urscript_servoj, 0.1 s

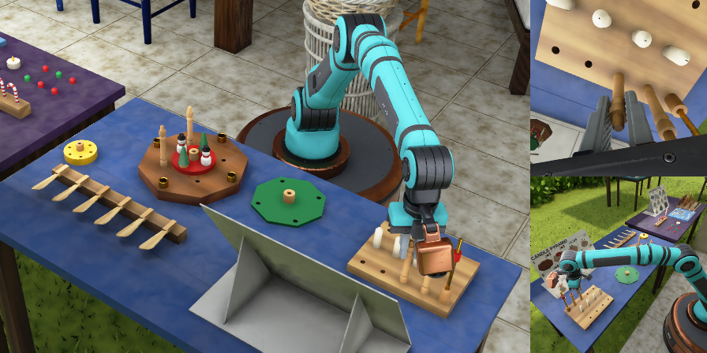R joints -41 35 58 0 87 5, 763 612 111, -1 0 -100, -59 81 0, 16. Camera 1942 958 1230, -67 -40 -62, -54 84 5
servoj([-0.7161, 0.6113, 1.0049, 0.0048, 1.5236, 0.0866])
rq_move(218)

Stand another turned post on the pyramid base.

servoj([-0.7115, 0.5968, 0.9688, 0.0049, 1.5734, 0.0823])
rq_move(255)
